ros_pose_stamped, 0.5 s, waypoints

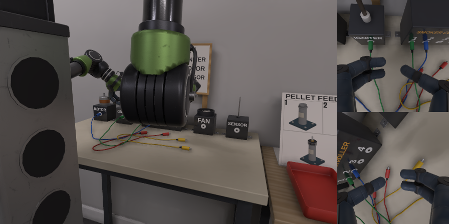R 491 -97 83, 48 14 -87, -53 -74 -41, 24, tips 0 -21 130, 12 20 130, -12 20 130. L 520 160 127, 52 -8 -85, -9 -100 3, 24, tips 0 21 130, 12 -20 131, -12 -20 131. Base. Camera -303 -366 312, 91 34 -22, 35 -93 2
right_pose: {position: {x: 0.4912, y: -0.0974, z: 0.0833}, orientation: {x: -0.909, y: 0.326, z: -0.211, w: 0.151}}
right_gripper: {position: 0.0242}
right_thumb: {thumb_x: 0.0000, thumb_y: -0.0209, thumb_z: 0.1298}
right_index: {index_x: 0.0115, index_y: 0.0203, index_z: 0.1304}
right_middle: {middle_x: -0.0115, middle_y: 0.0204, middle_z: 0.1304}
left_pose: {position: {x: 0.5204, y: 0.1595, z: 0.1275}, orientation: {x: 0.961, y: -0.040, z: 0.272, w: 0.029}}
left_gripper: {position: 0.0243}
left_thumb: {thumb_x: 0.0000, thumb_y: 0.0215, thumb_z: 0.1297}
left_index: {index_x: 0.0115, index_y: -0.0199, index_z: 0.1307}
left_middle: {middle_x: -0.0115, middle_y: -0.0199, middle_z: 0.1308}
base: {forward: 0.0000, left: 0.0000, turn_left: 0.000}

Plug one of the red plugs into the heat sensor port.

right_pose: {position: {x: 0.4796, y: -0.0434, z: 0.0493}, orientation: {x: -0.854, y: 0.439, z: -0.183, w: 0.210}}
right_gripper: {position: 0.0244}
right_index: {index_x: 0.0115, index_y: 0.0203, index_z: 0.1306}
right_middle: {middle_x: -0.0115, middle_y: 0.0202, middle_z: 0.1303}
left_pose: {position: {x: 0.5207, y: 0.1594, z: 0.1266}, orientation: {x: 0.961, y: -0.038, z: 0.272, w: 0.030}}
left_gripper: {position: 0.0242}
left_thumb: {thumb_x: 0.0000, thumb_y: 0.0220, thumb_z: 0.1300}
left_index: {index_x: 0.0115, index_y: -0.0197, index_z: 0.1306}
left_middle: {middle_x: -0.0115, middle_y: -0.0210, middle_z: 0.1303}
base: {forward: -0.0002, left: 0.0000, turn_left: 0.000}
